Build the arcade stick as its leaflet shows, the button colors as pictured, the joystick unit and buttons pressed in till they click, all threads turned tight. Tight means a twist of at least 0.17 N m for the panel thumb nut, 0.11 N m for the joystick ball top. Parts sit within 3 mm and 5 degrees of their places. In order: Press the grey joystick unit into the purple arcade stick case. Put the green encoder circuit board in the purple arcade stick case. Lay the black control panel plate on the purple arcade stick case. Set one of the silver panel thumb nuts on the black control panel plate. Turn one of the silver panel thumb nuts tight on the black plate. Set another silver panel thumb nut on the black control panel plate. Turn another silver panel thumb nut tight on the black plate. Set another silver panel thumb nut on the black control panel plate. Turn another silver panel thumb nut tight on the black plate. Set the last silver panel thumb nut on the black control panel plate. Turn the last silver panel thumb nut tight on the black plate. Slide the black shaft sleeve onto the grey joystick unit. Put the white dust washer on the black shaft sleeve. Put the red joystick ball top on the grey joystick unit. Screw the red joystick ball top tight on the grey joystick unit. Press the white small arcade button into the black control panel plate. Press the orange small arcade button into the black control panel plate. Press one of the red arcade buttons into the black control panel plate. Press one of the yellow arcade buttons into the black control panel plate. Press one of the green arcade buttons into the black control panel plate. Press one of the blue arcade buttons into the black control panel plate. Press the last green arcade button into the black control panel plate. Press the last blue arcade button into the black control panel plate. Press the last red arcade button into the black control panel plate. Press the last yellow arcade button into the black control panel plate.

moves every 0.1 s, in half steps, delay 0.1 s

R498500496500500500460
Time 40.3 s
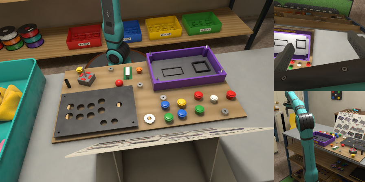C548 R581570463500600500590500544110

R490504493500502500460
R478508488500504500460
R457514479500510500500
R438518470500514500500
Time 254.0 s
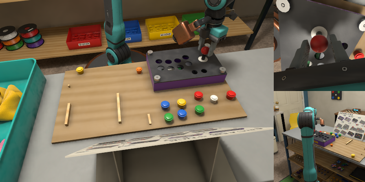C548 R562624410500600500563500422043

R499502499500350500500
R499502499501350499500
R500500497501350499500
R498500496501350499500
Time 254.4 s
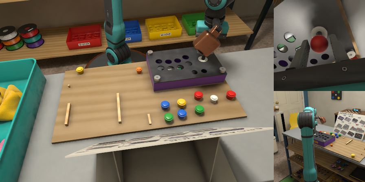C548 R562624410500600500600500503043

R498500496500350497500
R497502497500350497500
R499502499501350499500
R500502497500350500500
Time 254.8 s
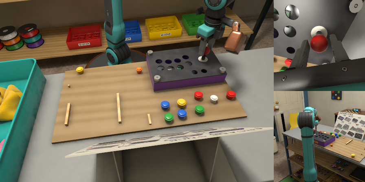C548 R562624410500600500565500576043

R500502497500350500500
R500502497500350500500
R499502499501350499500
R500502497501350499500
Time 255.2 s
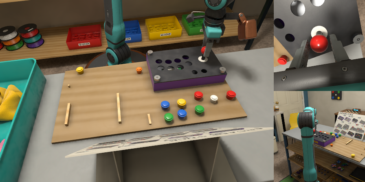C548 R562624410500600499489500599043

R498502496503350500500
R498500496501350501500
R498500496501350501500
R500500497500350500500
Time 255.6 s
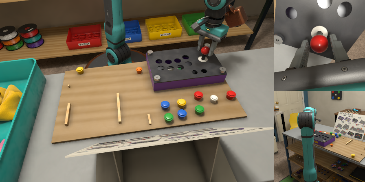C548 R562624410500600500420500559043

R500502497501350499500
R500502497501354501500
R499502499501372501500
R499502499501400501500
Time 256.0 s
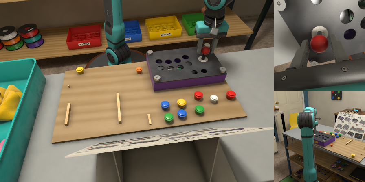C548 R562624410500600500402500483043

R499502499500436500500
hold
hold
hold
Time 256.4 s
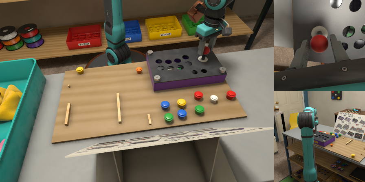C548 R562624410500600500414500449043

hold
hold
R500502497500522500486
R500502497500548500500
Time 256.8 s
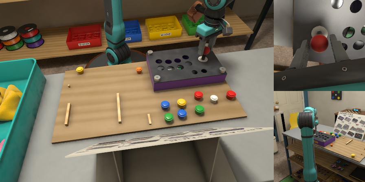C548 R562624410500600499413500450040

R500502497500580500500
R500502497500604500500
R500502497500618500500
R498502496500626500500
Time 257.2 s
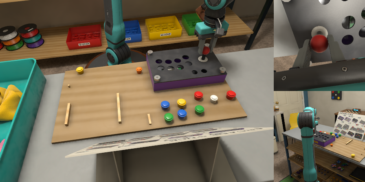C548 R562624410500600499400500498034

R498502496500628500500
R498502496500630500500
R498500496500630500500
R500500497500630500500
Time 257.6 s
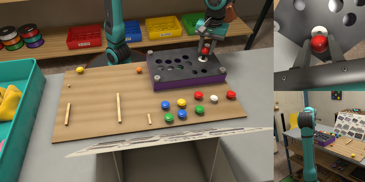C548 R562624410500600500422500563034

R500500497500630500500
R500500497500630500500
R500500497500630500500
R497500497500630500500
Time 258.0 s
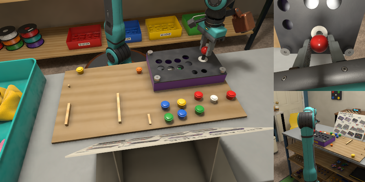C548 R562624410500600500482499598034

R497502497499630499500
R500502497499628499500
R500502497499616501500
R500502497500596500500
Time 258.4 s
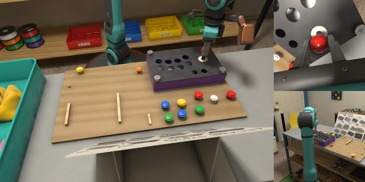C548 R562624410500600500549500587034

R500502497500562500500
R500502497500530500500
R499502499500496500500
R499502499500470500510
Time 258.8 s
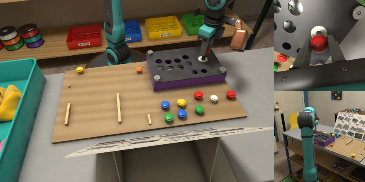C548 R562624410500600500568500574034

R499502499500450500509
R498502496500442500500
R498502496500438500500
R498502496500440500500
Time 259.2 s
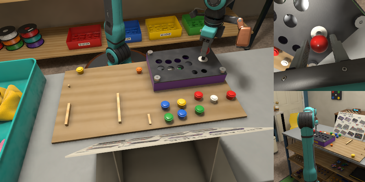C548 R562624410500600500544500590043

R500502497500456500500
hold
hold
hold
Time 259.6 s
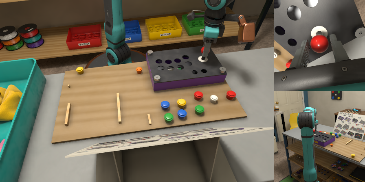C548 R562624410500600500526500596043

hold
hold
R499500499500518500486
R499500499500538500500
R498502496500552500500
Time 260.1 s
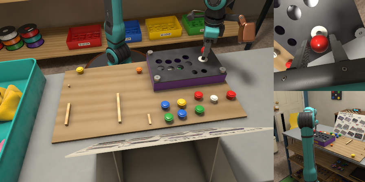C548 R562624410500600500530500595034

R498502496500558500500
R498502496500562500500
R500502497500560500500
R500502497500544500500
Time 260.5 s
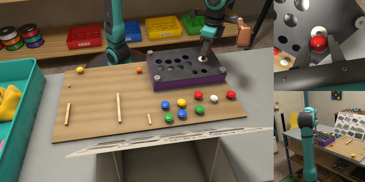C548 R562624410500600500558500582034

hold
hold
hold
hold
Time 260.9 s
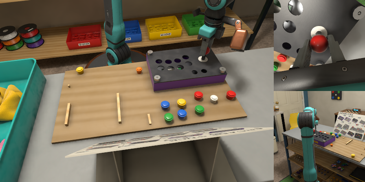C548 R562624410500600500568500573034

hold
R497502497500502500516
hold
hold
R500500497
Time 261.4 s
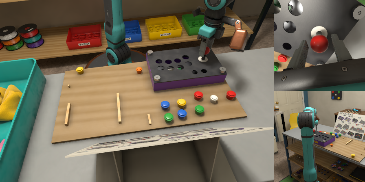C548 R562624410500600500569500573050

hold
hold
hold
R500504497497502494500
R500506497491504489500
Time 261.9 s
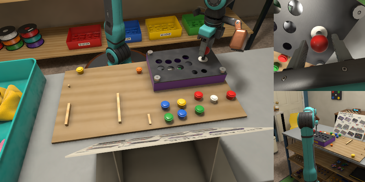C548 R562624410500600499569500572050

R500510497481506480500
R500512497473506473500
R499514499469506469500
R500514497467506467500
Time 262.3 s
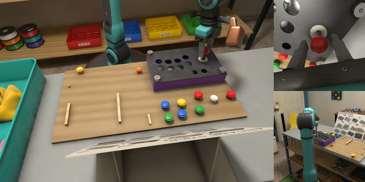C548 R562625410512598487571500570050

R500514497466508466500
R500514497463508466500
R500514497463508466500
R499512499463508466500
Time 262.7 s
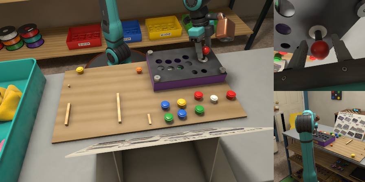C548 R562627410528590468574500567050

R499512499465508468500
R499510499463508469500
R497510497463508469500
R497508497463506469500
